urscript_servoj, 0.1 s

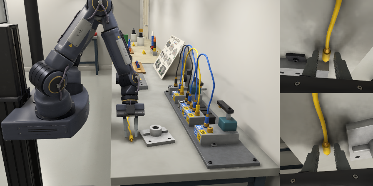R joints -42 51 -42 122 -37 30 -46, 371 -261 871, 0 -50 -87, 100 1 0, 28. L joints -46 59 -60 123 -6 20 -81, 369 308 870, 0 50 -87, -100 0 0, 29. Torso joints 541. Base. Camera 322 -1176 1364, 9 94 -33, 100 -9 0
servoj([-0.7355, 0.8894, -0.7399, 2.1377, -0.6472, 0.5249, -0.8061]) # right
rq_move(191) # right
servoj([-0.7993, 1.0291, -1.0408, 2.1550, -0.1050, 0.3477, -1.4183]) # left
rq_move(189) # left
set_torso([0.541])
set_base([0.000, 0.000, 0.0000])

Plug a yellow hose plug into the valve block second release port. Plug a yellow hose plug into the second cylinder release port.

servoj([-0.7311, 0.9015, -0.7380, 2.1368, -0.6481, 0.5134, -0.8002]) # right
servoj([-0.7903, 1.0376, -1.0330, 2.1541, -0.1031, 0.3373, -1.4152]) # left
